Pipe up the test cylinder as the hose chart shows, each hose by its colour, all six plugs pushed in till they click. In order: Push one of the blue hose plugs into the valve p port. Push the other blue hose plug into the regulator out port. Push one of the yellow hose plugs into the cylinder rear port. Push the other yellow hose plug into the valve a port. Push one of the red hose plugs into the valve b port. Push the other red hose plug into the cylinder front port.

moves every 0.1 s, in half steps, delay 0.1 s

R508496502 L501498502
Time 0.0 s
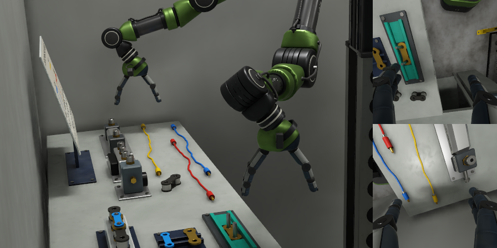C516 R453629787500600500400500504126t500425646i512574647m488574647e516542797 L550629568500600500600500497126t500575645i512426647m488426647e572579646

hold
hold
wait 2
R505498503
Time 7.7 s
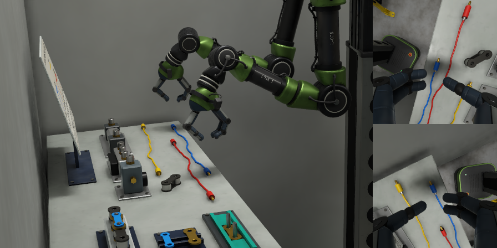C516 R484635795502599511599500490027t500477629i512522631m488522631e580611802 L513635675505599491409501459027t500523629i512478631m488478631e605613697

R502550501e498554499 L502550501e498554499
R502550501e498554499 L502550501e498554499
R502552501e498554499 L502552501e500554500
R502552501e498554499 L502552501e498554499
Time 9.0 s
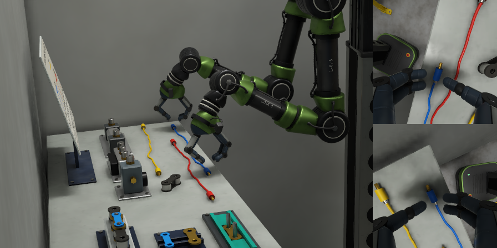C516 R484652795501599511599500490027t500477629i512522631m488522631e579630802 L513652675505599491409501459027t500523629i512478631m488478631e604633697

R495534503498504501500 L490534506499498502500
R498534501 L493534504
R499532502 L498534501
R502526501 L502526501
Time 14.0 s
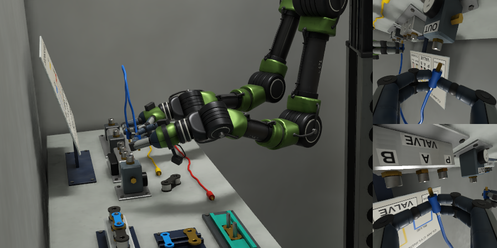C516 R452631687435518427573489432009t500487627i512512630m488514630e567621776 L463621642420520557445516418007t500511626i512487630m488487630e579630680

R484500444476500498500 L464516534521488506500t500485490
R488502476488500499500 L478510515510494503500t500488493i500512494m500511494
R494502492t500512493i500488493m500486492 Lt500489494i500511494
Rt500510495i500490494m500488493 Lm500510495
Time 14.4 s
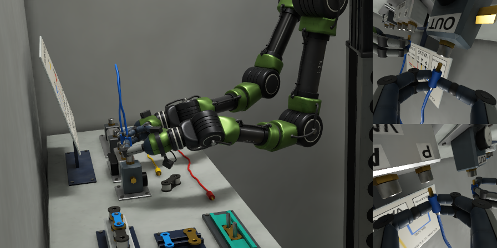C516 R450631678434508425572479434009t500487627i512512630m488514630e561615768 L457623648416510553450525417007t500512626i512487630m488487630e581631684

L501498502
Ri500490495
hold
hold
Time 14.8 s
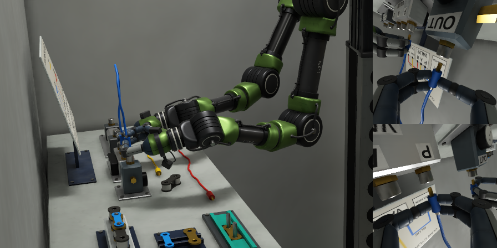C516 R450631677434508425572479434009t500486628i512512630m488514630e561615768 L457623648416510553450525417007t500512626i512487630m488487630e580631684

L501498502
hold
R501496504
L501496502
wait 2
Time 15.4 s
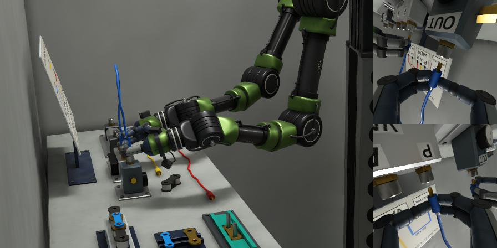C516 R449631678434508425572479434009t500486628i512511630m488514630e561615768 L456623648416510553450525417007t500512626i512487630m488487630e580631684

hold
R504498501 L503498503
R506502502 L505502503
R508506502 L507506504
R507510504 L507510504
R505510503 L505512503
R503512503 L503512503
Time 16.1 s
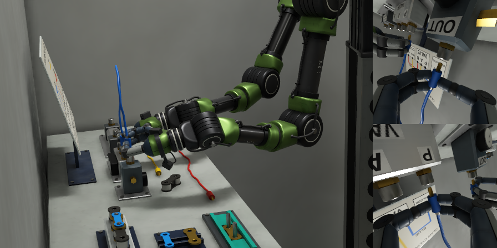C516 R450632678434508425572479434009t500486628i512511630m488514630e561615768 L457624648416510553450525417007t500512626i512487630m488487630e581631684

R504512501 L502512501
R504512501 L502512501
R504512501 L502512501
R503514503 L501512502i500512494m500511494
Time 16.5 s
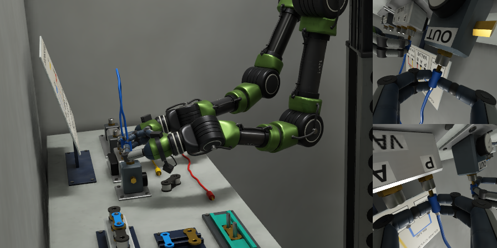C516 R450635678434508425572479434009t500486628i512511630m488514630e561615768 L457627648416510553450525417007t500512626i512487630m488487630e581631684

R501516502t500513493i500489493m500487492 L501516502t500487492i500513493m500512493
R501518502t500515491i500488492m500485491 L501518502t500485490i500515492m500514492
R502522501t500516489i500486491m500484490 L501522502t500484489i500515491
R501520502 L501520502
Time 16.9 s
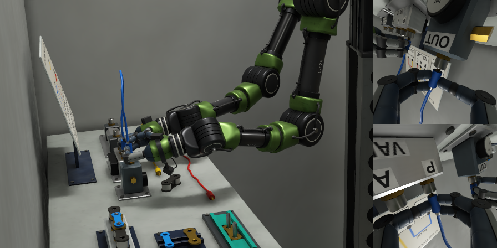C516 R450636678434508425573479435009t500486628i512511630m488514629e561614768 L457628648416509553450525417007t500512626i512487630m488487630e581631684

R503524503t500516490 L501524502t500485490
R501528502 L501526502
R501532502 L499530502
R501534502t500517488m500485493 L499534502
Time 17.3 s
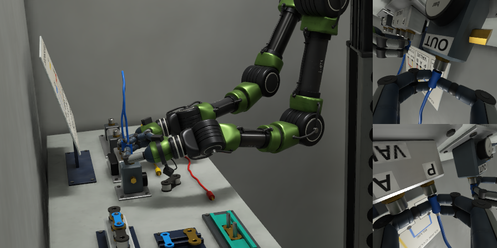C516 R450636678434507425573479435009t500487627i512511630m488514629e560614767 L457629648416509553450524417007t500511626i512487630m488487630e581631684

R501538502 L499534502
R503534503 L501534502
hold
R496504499500500500500 L496504499500500500500
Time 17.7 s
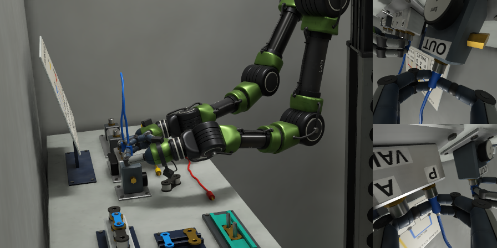C516 R450638678434507425573479434009t500487627i512511630m488515630e560613766 L457630648415509553450524417007t500511626i512487630m488487630e581631684

hold
hold
hold
L498504499500500500500
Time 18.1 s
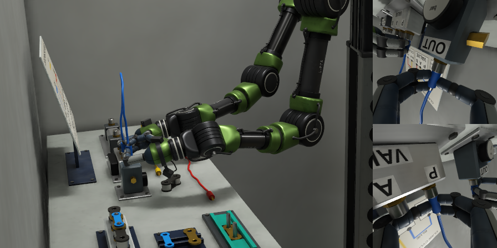C516 R450637678434507425573480434009t500487627i512512629m488515630e560614767 L457630648416509553450524417007t500511626i512487630m488487630e581631684

hold
Rt500510494i500491496m500490496 Lt500487492i500515492m500513493
R501504502t500502499i500498499m500498499 L501504498t500494496i500508495m500507496
R503504505t500499500i500501500m500501500 L503504497t500505502i500498499m500497500
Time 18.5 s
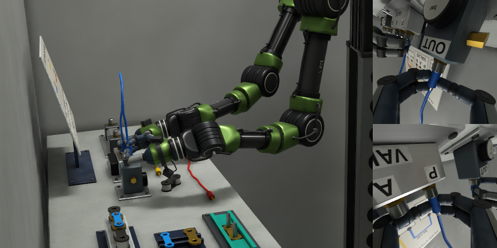C516 R450637678434507425573479435009t500487627i512512629m488515630e560613767 L457630648415509553450524417007t500511626i512487630m488487630e581631684

R505504505t500498500i500502500m500502500 L505504497t500511504i500493500m500493501
R509504513502502499500t500497500i500503500m500503500 L510504494496502499500t500511504i500493500m500493501
R523502529509504498500t500495500i500506500m500504500 L519502491493504496500i500495500m500494500
R543496550519508497500t500493501i500506500 L528500487486508490500t500502501i500498500
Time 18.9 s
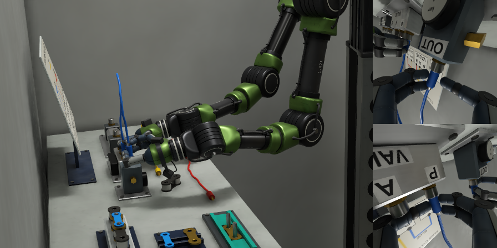C516 R450638678434507425573480434014t500485627i512515630m488518630e561614767 L457630647416509553450524417022t500519629i512481631m488480631e581631684

R564488573530512496500t500493502m500503500 L539496483477512486500
R578480591541516494500t500495502m500501500 L548494484470516482500i500501500m500501500
R578474605548516490500t500499501 L551496487464518478500t500500499m500502500
R571472616552516485500t500501501m500499500 L549500494461520475500
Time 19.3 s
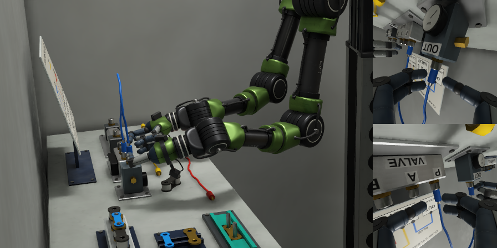C516 R458637688430520431568489428026t500477629i512520630m488521631e570622775 L462630644420521556447519417026t500522630i512479631m488478630e582631683

R557474622553514481500 L542504505461522475500
R543478629551512478500 L535508515461522475500
R527484633550508476500 L531510525463520476500
R515490638546504475500 L526512534465518476500
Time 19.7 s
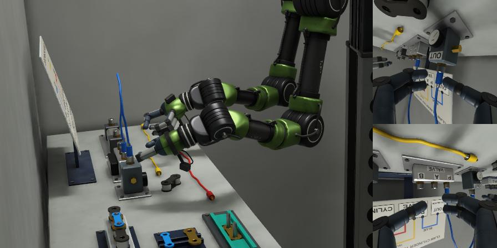C516 R468633707428544446562505421025t500478630i512520630m488521631e578627783 L470632644431543558440509421025t500522629i512480631m488479630e581630682

R505496640544502474500 L522514543464518478500
R496502640540500473500 L516518548466518479500
R489508638538498473500 L513520553466520479500
R485512637536494472500 L510522556467520477500
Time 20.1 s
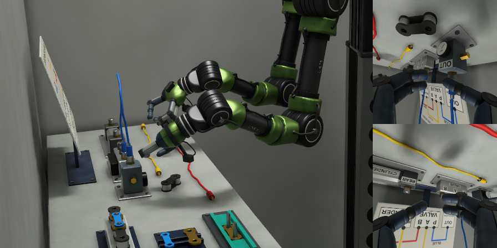C516 R469633730435566462562516423025t500478630i512520630m488521631e579629789 L474635650443563553432501426025t500522629i512480631m488479630e581631683

R481516636534492472500 L507524560465518476500
R477518635532490473500 L504524563464518478500
R473522634530488473500 L504526565466518479500
R471526633530486473500 L502524565466518479500
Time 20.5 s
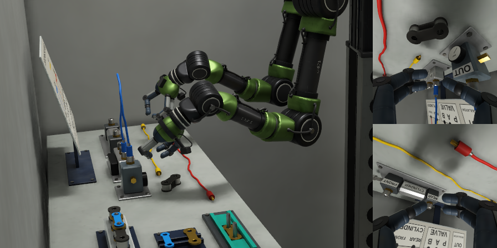C516 R466636752449582474568520429025t500478630i512520630m488521630e576629793 L475639659458579545425497434025t500522629i512480631m488479630e580631686

R469530633530484471500 L500526562466518479500
R470534631531480469500 L499526560464518478500
R466534630531474467500 L497526557464520478500
R467538624531470467500 L498526555463520476500
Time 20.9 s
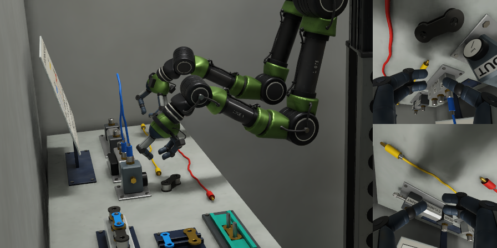C516 R461641774465592485577519439025t500478630i512520630m488521630e570627797 L475644669472591532418495443025t500522629i512480631m488479630e579631689

R468538614532464465500 L496526553461522475500
R472536598532458465500 L496526547458522472500
R478532577530454466500 L496524538458522472500
R483528556526454472500 L497520528459522475500
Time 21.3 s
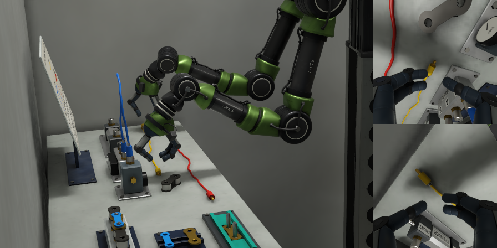C516 R456648793486599497590511459025t500478630i512520630m488521630e561624800 L475649677489599513411496455025t500522629i512480631m488479630e575630692

R491524535520460478500 L499518518466518479500
R495516519516470486500 L501514513475514485500
R500510508508482492500 L502510507486508490500
hold
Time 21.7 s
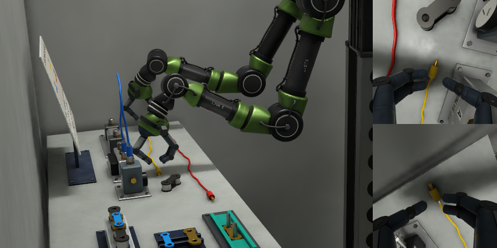C516 R454653801500600508598502482025t500478630i512520630m488521630e555620802 L474652680502600493406499465025t500522629i512480631m488479630e570629695

R501500502502496499500
hold
hold
R504510499t500499500i500502501m500501500 L502508501499500502500t500501500i500498500m500499500
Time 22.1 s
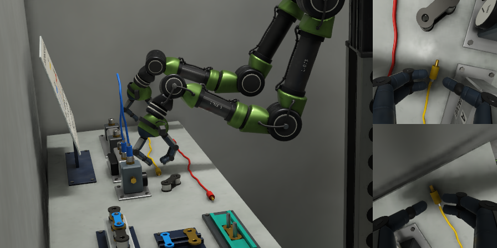C516 R454653801501599511599500486025t500478630i512520630m488521630e554620802 L475653681504599490406500467025t500522629i512480631m488479630e570629695

R509522498 L504520501
R509532498i500501500 L506532502499498502500i500499500
R506536500m500501500 L503536503m500499500
R504532501 L503532503
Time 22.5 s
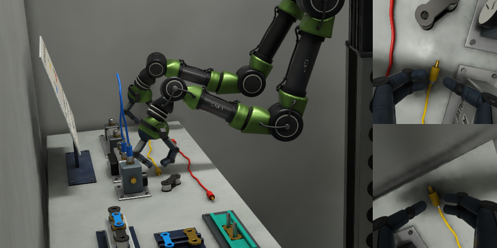C516 R455656801502599511599500486027t500477630i512522631m488521631e555621802 L475656681503599490406500466027t500523629i512478631m488479630e571629695

R504526501 L502524501
R502516501 L500518500t500501500
hold
hold
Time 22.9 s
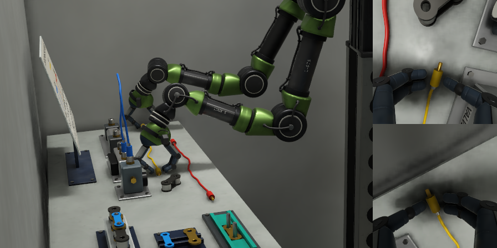C516 R455660801501599511599500486027t500477629i512522630m488522631e556621802 L475660681502599490406499466027t500522629i512478631m488478631e573630696

L498502499
Rt500499500
Lt500502501
Rt500504500i500495500m500495500 Lt500496501i500505500m500504501
Lt500495500
Ri500495500 Lt500495500i500505500m500505500
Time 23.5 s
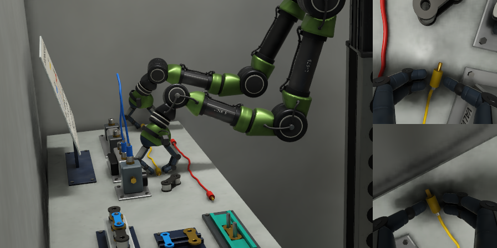C516 R455661801501599511599501486026t500478629i512521630m488521630e556621802 L475660681502599490406498466026t500522630i512479631m488479630e573630696

Rt500504500i500495500m500496500 Lt500495500i500505500m500505500
Rt500504501i500495501m500496501 Lt500495500i500505500m500505500
Rt500504501i500495501m500500501 Lt500495500i500505500m500505500
Rt500499500i500500499m500499500 Lt500501500i500501500m500501500
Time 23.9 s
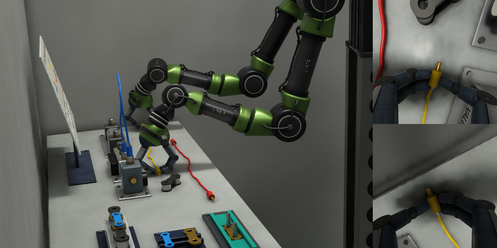C516 R455661801501599511599501486015t500483629i512514631m488516630e556621802 L475661681502599490406499466013t500515629i512485631m488484630e573630696

Rt500507496i500495497m500494497 Lt500493496i500505497m500505497
Rt500514490i500490493m500488493 Lt500486490i500511493m500511494
Rt500519486i500486491m500485491 Lt500481485i500515490m500515491
Rt500516488i500487492m500485492 Lt500485490i500513493m500512494
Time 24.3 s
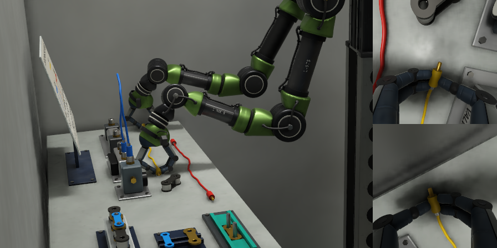C516 R455661801501599511599500486010t500486628i512512630m488515629e556621802 L475661681503599490406499466008t500512628i512487630m488487630e573630696

Rt500513492i500488494m500487494 Lt500489494i500511494m500510495
Rt500510495i500490495m500489495 Lt500490495
hold
Ri500490495
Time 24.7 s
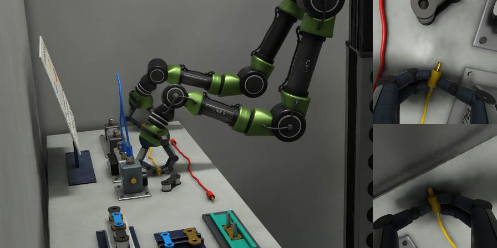C516 R455661801501599511599500486009t500487626i512512629m488515629e556621802 L475661681503599490406499466007t500511626i512486630m488487629e573630696

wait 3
L502500499
R501500498
hold
L501500498
hold
Lt500489494i500512494
R502500501 Lt500487492i500514492m500512494
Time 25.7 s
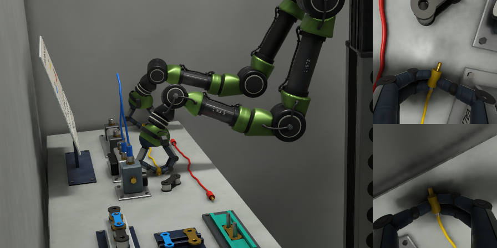C516 R455661801501599511599500486010t500486627i512512629m488515629e556621802 L475661681503599490406499466007t500511626i512486630m488487629e573630696

R502498501498502499500 L502498501t500485490i500516491m500514492
R503482497 L502480499500498500500
R503462495493500502500 L505462497502492501500t500485490
R503448488483500508500 L506448493507476506500t500488493i500514493m500512494
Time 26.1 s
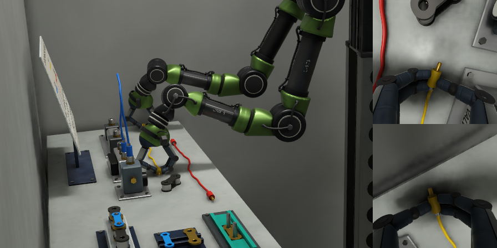C516 R455661801502599510599500485010t500486627i512512629m488515629e556621802 L475660681503599490406500466006t500510625i512486631m488487630e573630696

R505446483472500511500 L510444492512460509500t500491495i500512494m500510495
R506446477463502515500 L513442489515448514500
R506446470457502515500 L514442487516442517500
R505446464455504515500 L512444485515438521500
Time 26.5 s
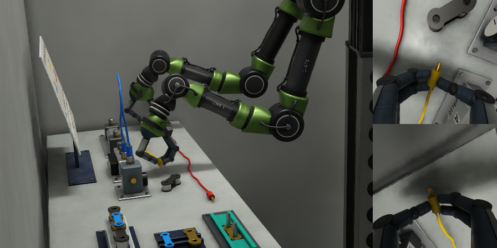C516 R455653798496600497599503485010t500486627i512512629m488515629e557622803 L476652680500600496414498449007t500510626i512486631m488487630e571629695

R504448460453504514500 L510446484514438524500t500489493i500513492m500511494
R503450455453504513500 L508450486514438526500t500487492i500515492m500512493
R500452452453504513500 L506452485513440530500t500486491i500516491m500514493
R499456448454506511500 L504456486512442532500
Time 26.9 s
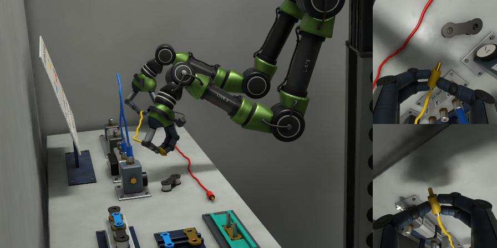C516 R455644791488595472598507481010t500486627i512512629m488515629e560624805 L477643677487599502437494422006t500510626i512486631m488487630e572629695

R496460443454506509500 L501458490509442536500t500487492i500515492m500513493
R495464441454506509500 L496462493509444537500t500490495i500512494m500510495
R492466438455506507500 L491466496508446539500t500489494i500514493m500511494
R490470435455506507500t500510495m500488494 L486470498507448543500t500488492i500515492m500512493
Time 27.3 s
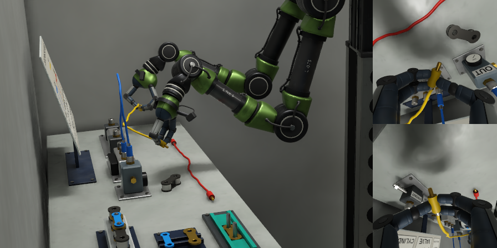C516 R455637781481584449597507476010t500486627i512512629m488515629e562624806 L477636676467594501468490406006t500510626i512486631m488487630e574630695

R486474434453506504500 L483474502507450545500t500490494i500512493m500510494
R485478432453506504500 L478480507506452549500t500492496i500511494m500508495
R483480431455506505500 L473482509505454551500
R481484429456506503500 L469486517505456553500
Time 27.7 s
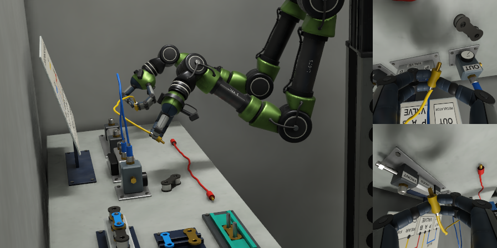C516 R452633770477568430596503471010t500486627i512511629m488514629e563625806 L473632675446584492499490401006t500510626i512486631m488487630e578631697

R480488428456506501500 L466490520504458555500
R480492428456504501500 L460494525504460557500
R478494426456504501500t500512494i500489494m500488494 L456496528503464559500
R478498426456504501500t500511495i500490495 L455498531503466561500
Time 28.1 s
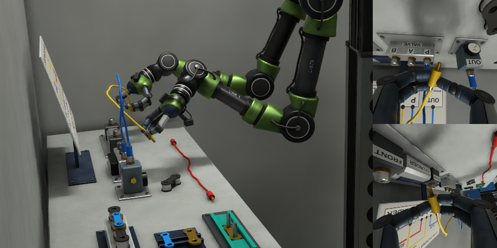C516 R448630758474549417595496469010t500486627i512511629m488514629e563625804 L467629678427564478526496403007t500511627i512486631m488487630e581632698

R476500425456504501500t500512494i500489494 L452500535503470561500
R478502426459502500500t500514492i500488493m500486492 L451502539503472561500
R480502428461502500500t500512493i500490494m500488493 L450504543503476561500
R480504433463502499500t500511494m500488494 L451506543503480559500
